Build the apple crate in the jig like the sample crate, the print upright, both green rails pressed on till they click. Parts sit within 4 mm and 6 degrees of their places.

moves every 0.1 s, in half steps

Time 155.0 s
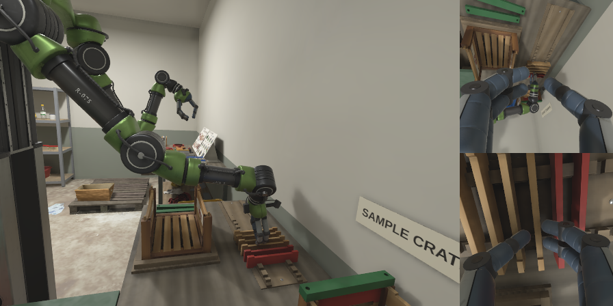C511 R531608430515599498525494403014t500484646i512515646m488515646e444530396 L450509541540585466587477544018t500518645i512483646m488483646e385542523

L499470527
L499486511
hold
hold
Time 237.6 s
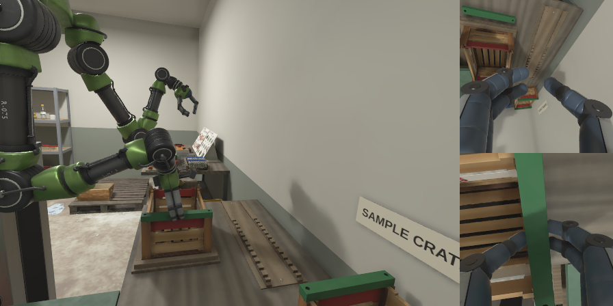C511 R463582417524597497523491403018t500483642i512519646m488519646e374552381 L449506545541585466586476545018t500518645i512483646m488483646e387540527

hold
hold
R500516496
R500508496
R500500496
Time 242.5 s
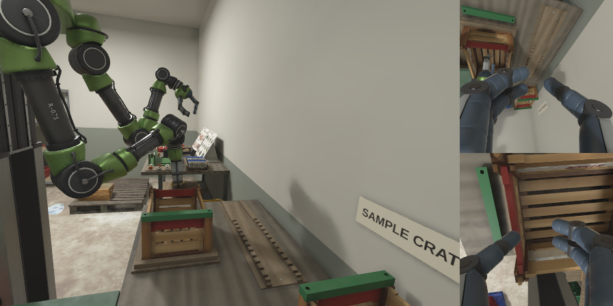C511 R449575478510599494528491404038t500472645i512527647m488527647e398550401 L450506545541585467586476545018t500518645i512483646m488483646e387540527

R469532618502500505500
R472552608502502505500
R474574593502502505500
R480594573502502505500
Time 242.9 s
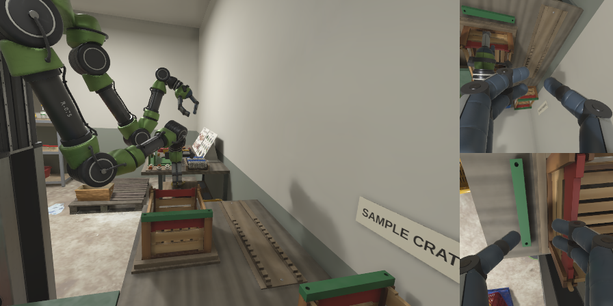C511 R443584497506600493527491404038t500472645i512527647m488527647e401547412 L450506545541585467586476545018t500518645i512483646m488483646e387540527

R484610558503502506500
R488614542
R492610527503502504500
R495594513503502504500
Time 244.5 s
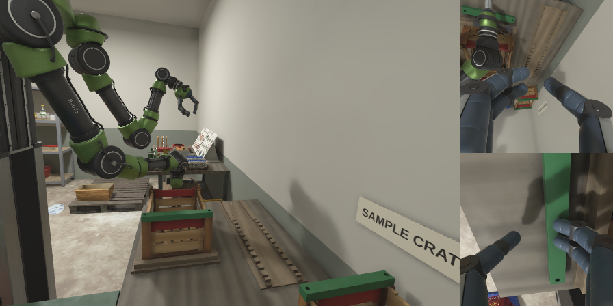C511 R441616509501600494525493403040t500472645i512529647m488530647e403544420 L450505545541585467586476545018t500518645i512483646m488483646e387540527

R488506542m500498500
R486504550m500494499
R488498539i500498500m500492499
R494494515504500502500m500489499
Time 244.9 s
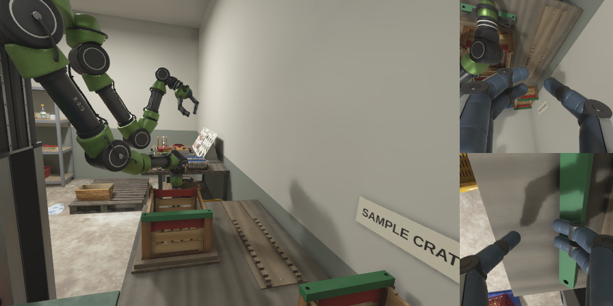C511 R439616516501600493525493403038t500472645i512527647m488527646e405540427 L450506545541585466586476545018t500518645i512483646m488483646e387540527

R506484476501500510500m500497500
R515484444500500521500m500501500
R513488448498500520500
R507494470
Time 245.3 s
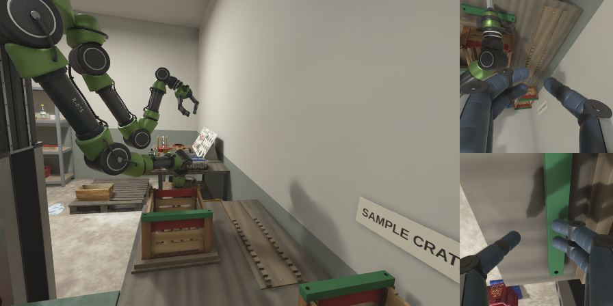C511 R441614509492599493525495403038t500472645i512527647m488527646e406541423 L450505545541585467586476545018t500518645i512483646m488483646e387540527

R500498491
hold
hold
hold
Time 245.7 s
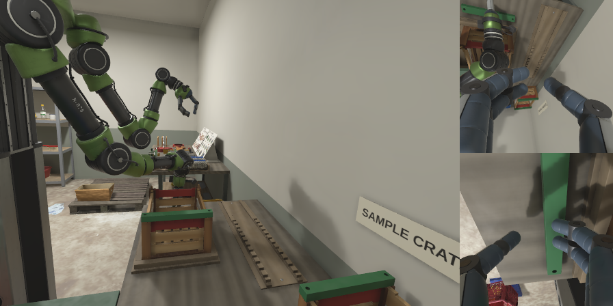C511 R441614509491599492526495403038t500472645i512527647m488527646e407541423 L450506545541585466586476545018t500518645i512483646m488483646e387540527

hold
R497496496501500494500
R497496496502500488500
R496494498502500483500
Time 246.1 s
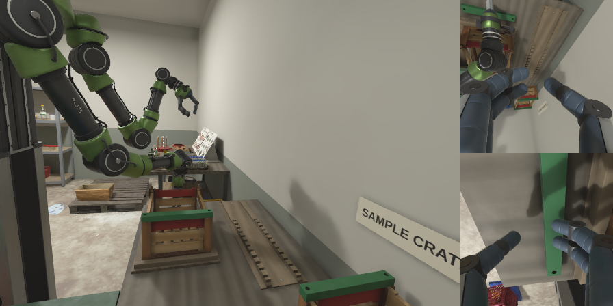C511 R441614509495600493525495403038t500472645i512527647m488527646e406542422 L450506545541585467586476545018t500518645i512483646m488483646e387540527

R496494498502500483500
hold
hold
hold
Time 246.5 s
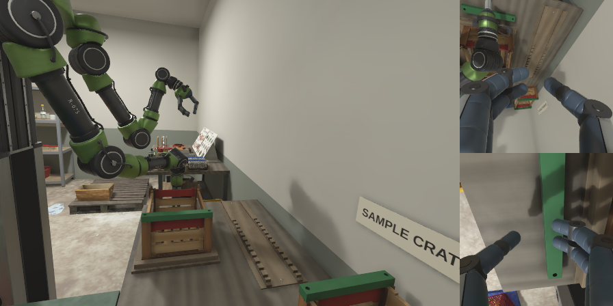C511 R440613509501600494525494403038t500472645i512527647m488527646e403544420 L450506545541585466586476545018t500518645i512483646m488483646e387540527

hold
R498508499498498499500
R498514499
R498518499
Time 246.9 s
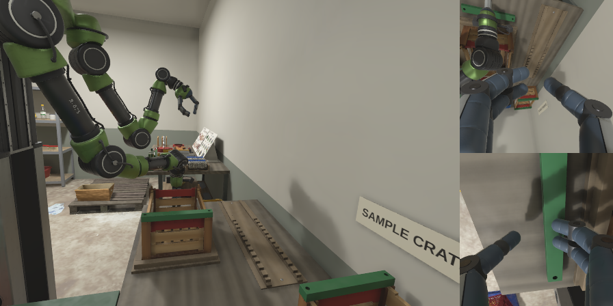C511 R440615509502600493526493404038t500472645i512527647m488527646e404543420 L450506545541585466586476545018t500518645i512483646m488483646e387540527

R500514500501500498500
R496508511
R493504526
R488504542i500499500
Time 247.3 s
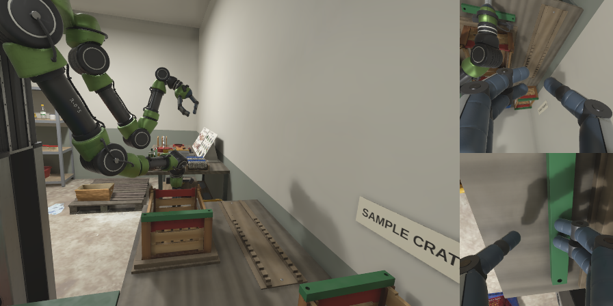C511 R440616512503600493526493404040t500472645i512531647m488528646e404542422 L450505545541585467586476545018t500518645i512483646m488483646e387540527

R485504549m500499500
R488498539i500494499
R494492515501500503500i500493499m500498500
R505488475500500512500i500493499
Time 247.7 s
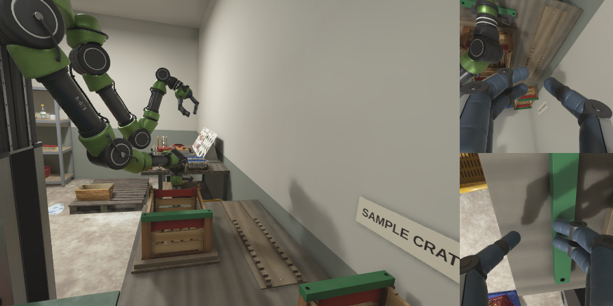C511 R439616517502600493526492404038t500472645i512527646m488527646e405539428 L450506545541585466586476545018t500518645i512483646m488483646e387540527

R514484446499500522500i500498500
R513488448498500520500i500501500
Rm500501500
hold
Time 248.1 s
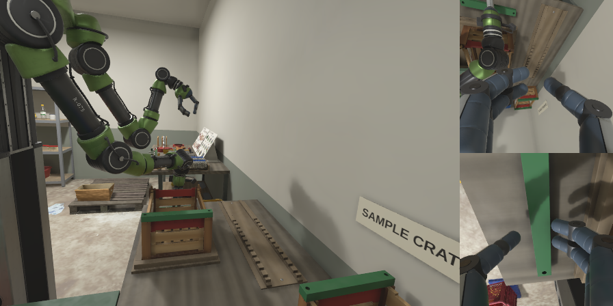C511 R440614510492599492526494404038t500472645i512527646m488527646e407541424 L450505544541585467586476545018t500518645i512483646m488483646e387540527

hold
R498498499
R497500496
R501504489502500501500
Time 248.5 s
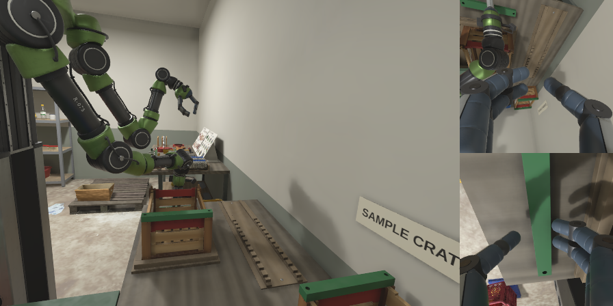C511 R440614510492599491526494404038t500472645i512527646m488527646e407541424 L450506545541585466586476545018t500518645i512483646m488483646e387540527

R504512484
R503518486
R500524491
R497522496
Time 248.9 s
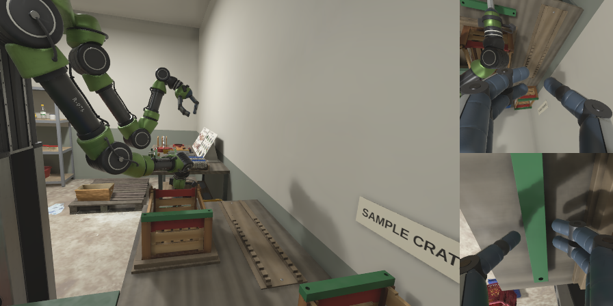C511 R441618509491599492526495404038t500472645i512527646m488527646e407541423 L450506545541585467586476545018t500518645i512483646m488483646e387540527

R498518499
hold
hold
R499500497
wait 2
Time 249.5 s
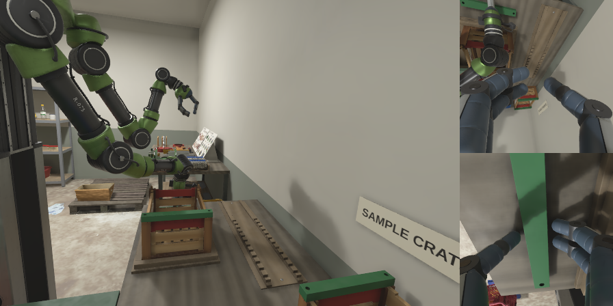C511 R441620509492599492526495404038t500472645i512527646m488527646e408541424 L450505545541585467586476545018t500518645i512483646m488483646e387540527

Rt500503500i500497500m500496500
Rt500504500i500496500m500495500
hold
Rt500504500i500496500m500495500
Rt500504500i500496500m500495500
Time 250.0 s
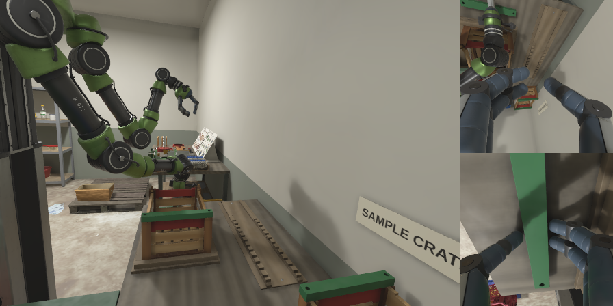C511 R441620509492599492526495404030t500476645i512523646m488522646e408541424 L450506545541585466586476545018t500518645i512483646m488483646e387540527

Ri500496500
Rt500504500i500496500m500495500
Ri500496500m500500501
Rt500499500i500496500m500501500
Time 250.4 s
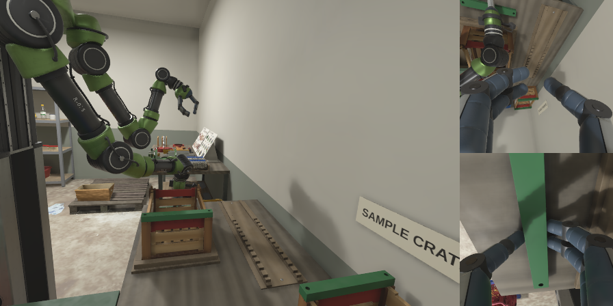C511 R441620509492599492526495404024t500479645i512519647m488520647e408541424 L450506545541585466586476545018t500518645i512483646m488483646e387540527

Rt500507498i500495499m500494498
Rt500522490i500484493m500481492
Rt500535480i500474487m500471486
R498496499t500537478i500471485m500469485
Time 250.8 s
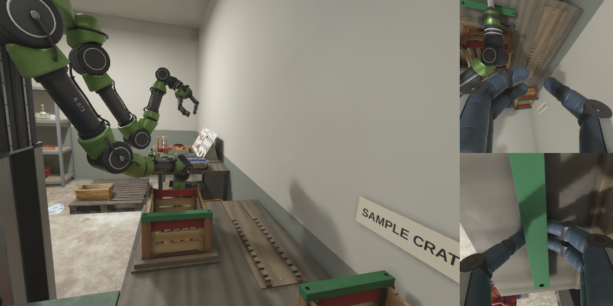C511 R441620509491599492526495404019t500482644i512518646m488518646e408541424 L450506545541585466586476545018t500518645i512483646m488483646e387540527

R498482499t500535479i500470485m500469485
R499464497500498500500
R499440493
R502422485t500534480
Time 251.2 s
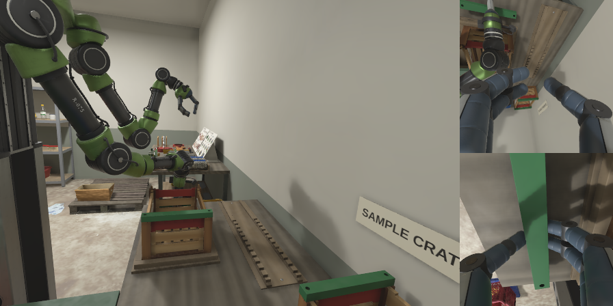C511 R441613508492599492527495404019t500482643i512518646m488518646e407541423 L450506545541585466586476545018t500518645i512483646m488483646e387540527

R501402473497500501500
R504388463
R505382455496500500500
R506384448
